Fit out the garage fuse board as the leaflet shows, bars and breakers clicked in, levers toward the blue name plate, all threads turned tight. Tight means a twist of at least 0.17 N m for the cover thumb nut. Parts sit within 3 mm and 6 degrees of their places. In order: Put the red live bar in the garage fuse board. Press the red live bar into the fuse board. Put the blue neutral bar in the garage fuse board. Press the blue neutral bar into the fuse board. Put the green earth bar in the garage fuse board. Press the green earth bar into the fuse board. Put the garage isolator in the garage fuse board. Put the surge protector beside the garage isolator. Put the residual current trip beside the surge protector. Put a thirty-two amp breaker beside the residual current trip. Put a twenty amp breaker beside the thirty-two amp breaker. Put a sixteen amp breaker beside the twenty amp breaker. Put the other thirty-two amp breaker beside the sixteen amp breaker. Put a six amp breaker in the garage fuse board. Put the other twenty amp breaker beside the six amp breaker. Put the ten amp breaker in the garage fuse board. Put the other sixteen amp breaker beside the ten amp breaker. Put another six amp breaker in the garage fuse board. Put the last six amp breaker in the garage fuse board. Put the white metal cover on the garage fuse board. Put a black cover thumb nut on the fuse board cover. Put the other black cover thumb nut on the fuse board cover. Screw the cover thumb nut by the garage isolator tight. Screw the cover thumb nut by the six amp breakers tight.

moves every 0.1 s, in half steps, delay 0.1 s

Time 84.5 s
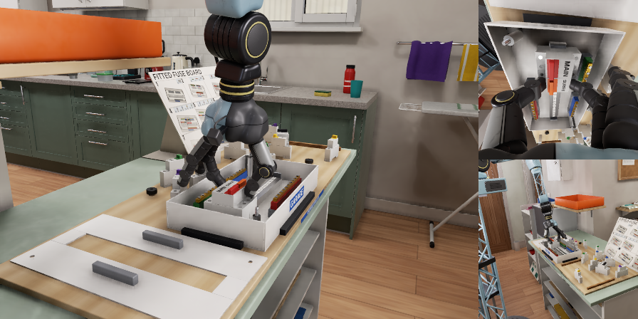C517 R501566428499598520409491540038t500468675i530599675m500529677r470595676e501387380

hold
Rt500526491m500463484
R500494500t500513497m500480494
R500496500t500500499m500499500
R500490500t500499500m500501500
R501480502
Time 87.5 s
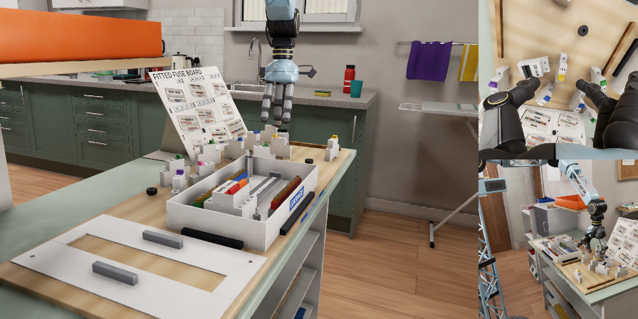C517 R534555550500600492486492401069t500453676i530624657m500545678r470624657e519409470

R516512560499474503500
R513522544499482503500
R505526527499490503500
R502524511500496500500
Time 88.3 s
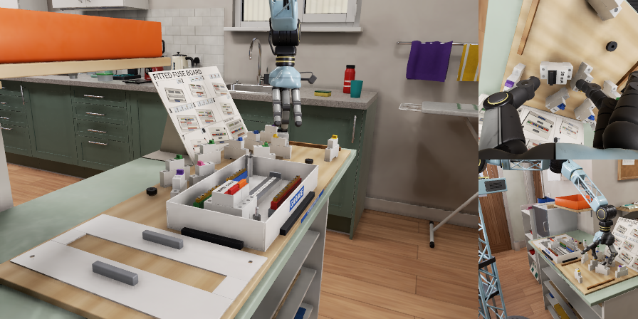C517 R537561560500600491501491400069t500453676i530624657m500545678r470624657e525417478

R500500500
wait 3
R502508499t500504500m500497500
R500520500t500507500m500493500
R500532500498500501500t500510500m500490500
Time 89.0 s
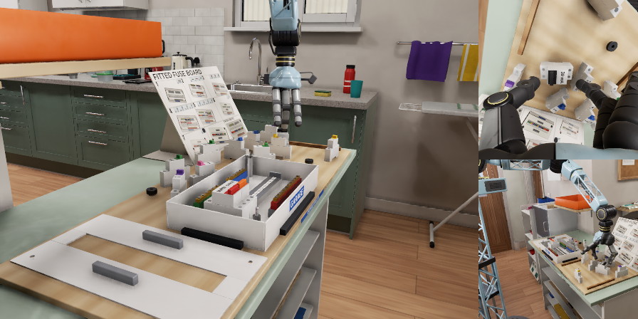C517 R537562560500600491501491400067t500454676i530624657m500544678r470624657e526418479

R500536500t500511500m500489500
R500530500t500507500m500493500
R499520498t500507499i500498502m500489498r500498502
Rt500501500i500500499m500499500r500501500
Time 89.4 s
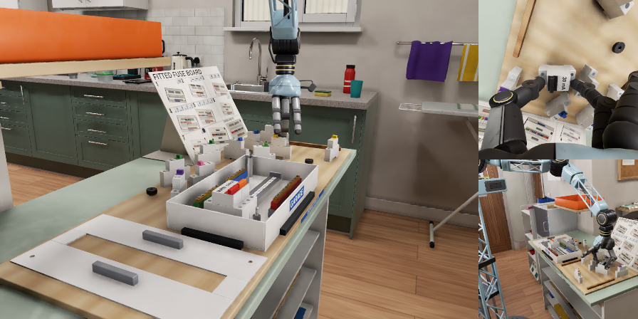C517 R537569560500600490501490401045t500464676i530624657m500533678r470624657e527423480

R500502500
Rt500511498i500499501m500484496r500497502
Rt500522493i500498502m500467488r500495505
Rt500529489i500495504m500457480r500493506
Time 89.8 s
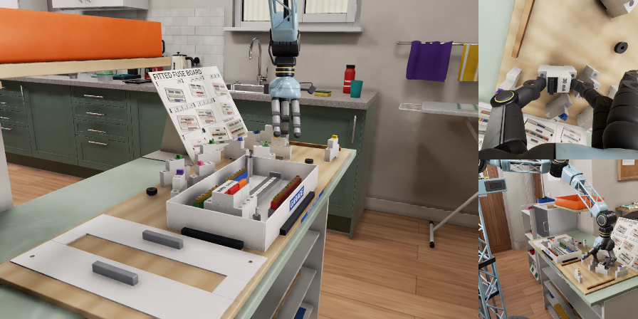C517 R537569560500600490501490400040t500467675i530620661m500530677r470620661e527423480

Rt500527490i500492506m500459482r500493505
Ri500491506m500460483r500492506
Rt500525491i500492506m500462484r500493505
Rt500525492i500492505m500463485r500493505
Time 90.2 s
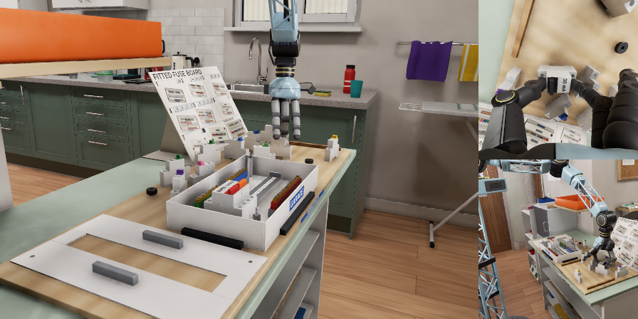C517 R537569560500600490501490400038t500468675i530611667m500529677r470612667e527423480

R500494500t500524492i500492505m500464485r500495503
R500482500i500497502
R500460500i500496502m500465486
R498432497500502500500t500523492r500497502
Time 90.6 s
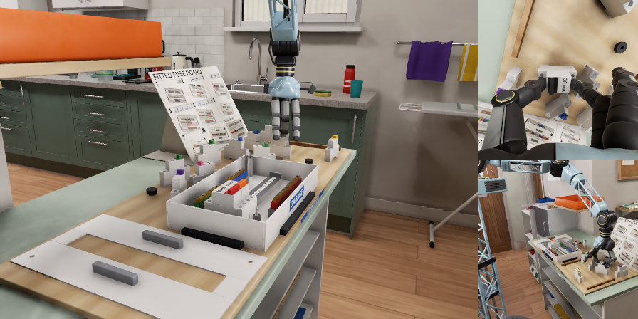C517 R537567560500600490501490400038t500468675i530605672m500529677r470606671e527421480

R498412489500504500500i500498501r500496502
R494400483500508500500i500497501
R492402468499516498500
R488410451499524498500i500497501r500497501
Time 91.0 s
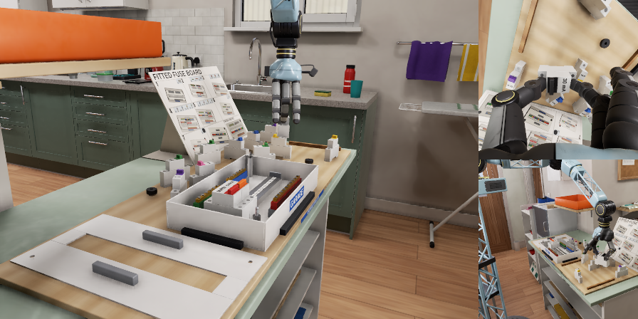C517 R536550558499600491497491400038t500468675i530600674m500529677r470602674e522405474

R483430428501534497500i500496502r500496502
R475454407501542497500
R471482389500550496500i500497501r500496502
R468504381501554497500
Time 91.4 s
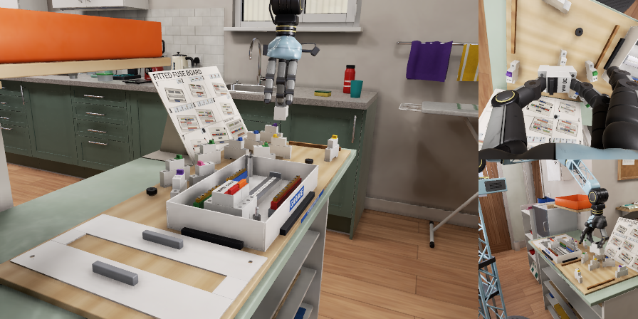C517 R532538543498600493472492404038t500468675i530596676m500529677r470598675e513393459

R470516377501556497500
R469518375499558498500
R469516375499558498500
R469518375500556500500
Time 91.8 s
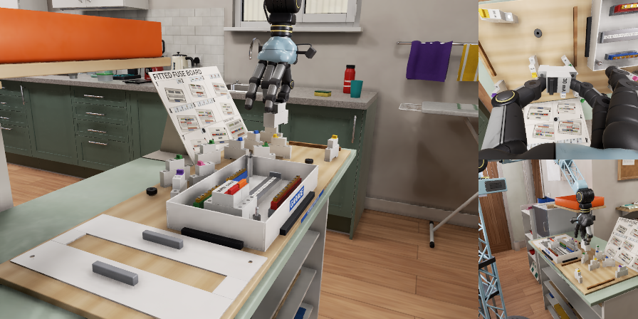C517 R526541518496600494437493423038t500468675i530595676m500529677r470596676e506389441

R468518376500556500500
R468518376500556500500
R469518375500556500500
R469518375500556500500
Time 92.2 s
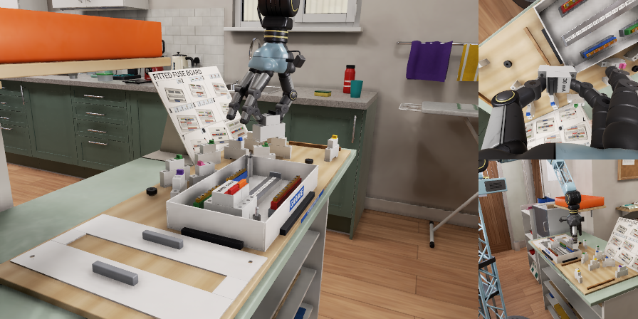C517 R519545493495600497411494454038t500468675i530595676m500529677r470596676e502384424

R470516377501556502500
R470516377501556502500
R470514380499554503500
R470514384498552501500
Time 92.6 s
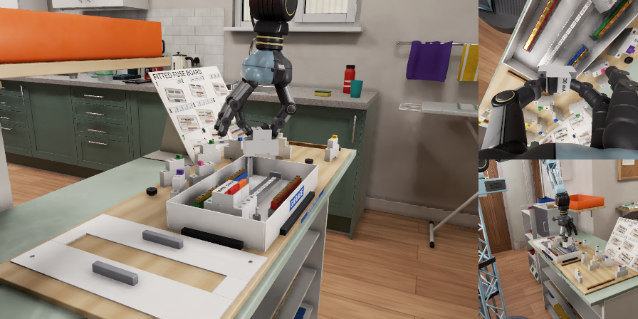C517 R513548469493600501401493492038t500468675i530595676m500529677r470596676e501379409

R475512395498548501500e502482447
R476512404498544501500
R481514417498536501500
R485518431498530501500
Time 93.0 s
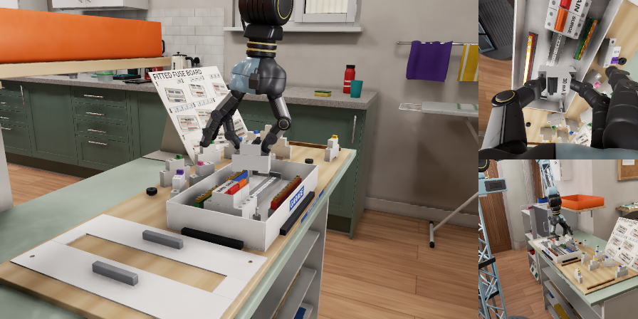C517 R508551448493600503404493525038t500468675i530595676m500529677r470596676e502376400

R489524448499524503500
R490530466499516503500
R495532480500508500500
R497524492
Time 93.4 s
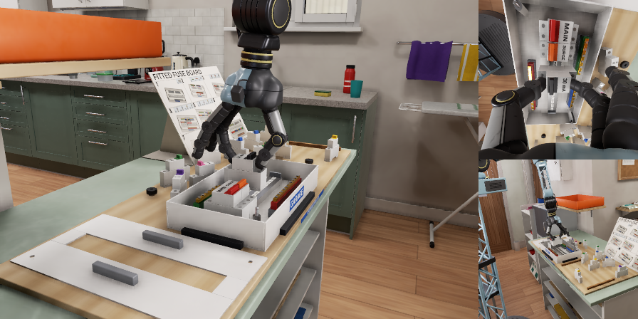C517 R506557439492600504409492540038t500468675i530595676m500529677r470596676e501380396

R499514498
R502506499
hold
hold
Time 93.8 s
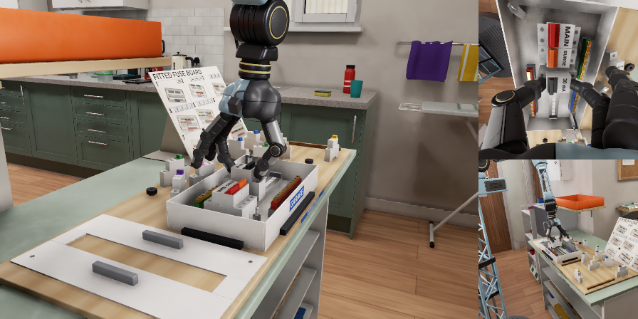C517 R506560438493600504409492540038t500468675i530595676m500529677r470596676e500382396

hold
R501498502500502500500
hold
R500498500
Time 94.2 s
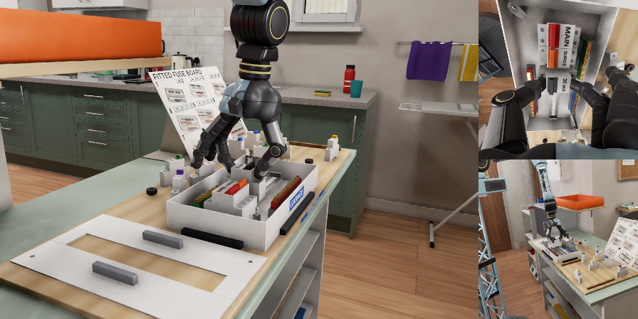C517 R506560438493600504409492541038t500468675i530595676m500529677r470596676e500382396

hold
hold
R501504490503500505500
R503510482504500510500
R507516481505500511500
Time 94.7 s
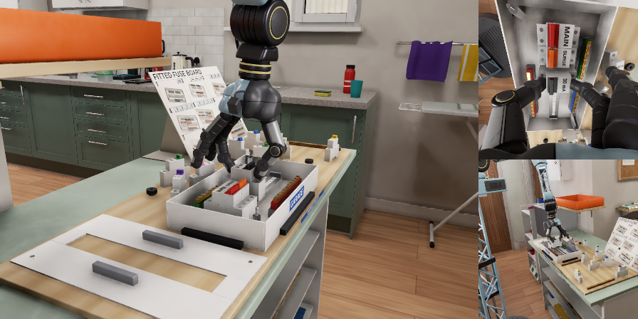C517 R506561437491599504409490540038t500468675i530595676m500529677r470596676e500385389

R506518491504500510500e500548429
R504516500504500507500e502540450
R500516500
R497510502500500500500
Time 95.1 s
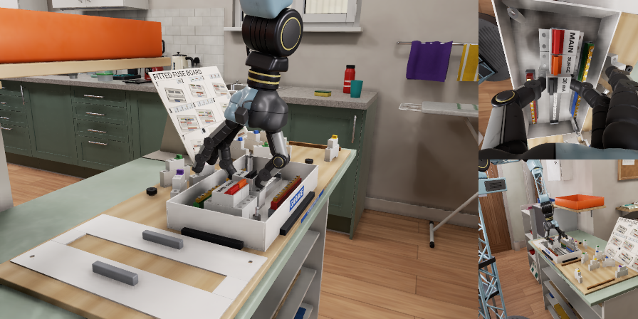C517 R506564436485599507410484540038t500468675i530595676m500529677r470596676e500393380

R492504503498500497500
R490502504495502492500
R490504504494500487500
R493508504
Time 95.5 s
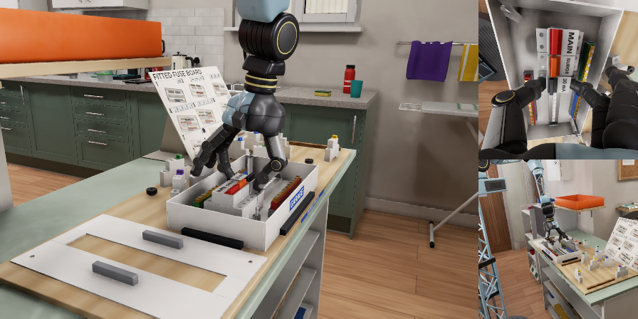C517 R505565436489599505410488541038t500468675i530595676m500529677r470596676e500390390

R497514502
R498520501
R497526499
Rt500524492m500463485r500499500
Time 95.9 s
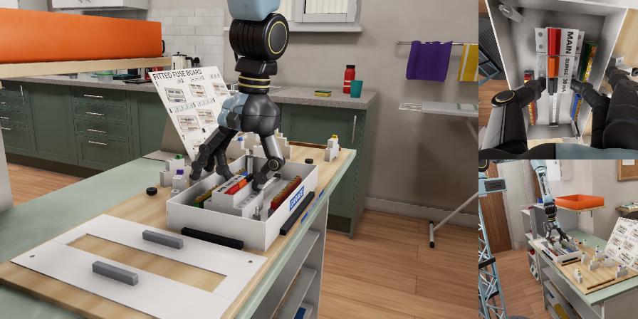C517 R505566436492600504409491541038t500468674i530595676m500530677r470596676e499389394

Rt500525492m500461484
R497512499t500527491m500459482
R500502500t500528491m500458482
R500496500e501502483
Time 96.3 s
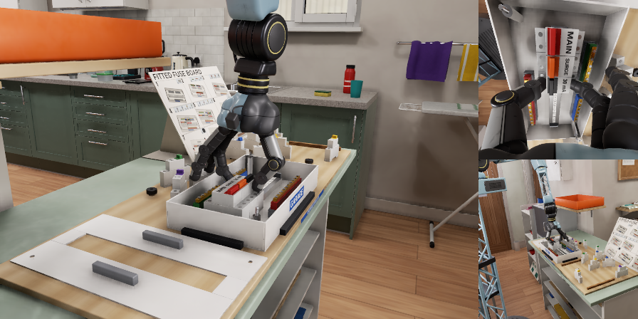C517 R505566436493600504409492541038t500468674i530595676m500529677r470594676e499388394

R500490500m500459482e501496487
R500490500t500528490m500460482e501494494
Rt500527491m500461483e501494494
Rt500525492m500465485
